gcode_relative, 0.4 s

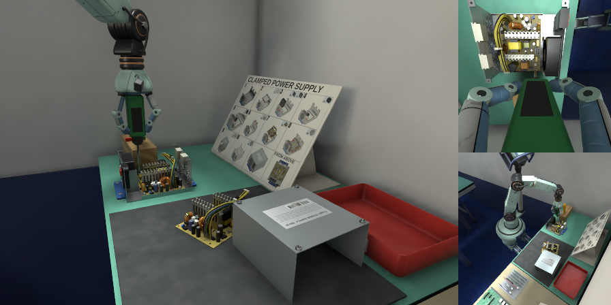R 339 285 143, -1 -3 -100, -87 49 -1, 40, tips 0 -27 146, 27 16 145, -21 13 145. Base. Camera 247 -522 330, 39 87 -31, 91 -41 1

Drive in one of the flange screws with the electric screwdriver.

G91 G1 X-0.6 Y-0.1 Z-0.6 A0.0 B0.0 C0.0 S24.9
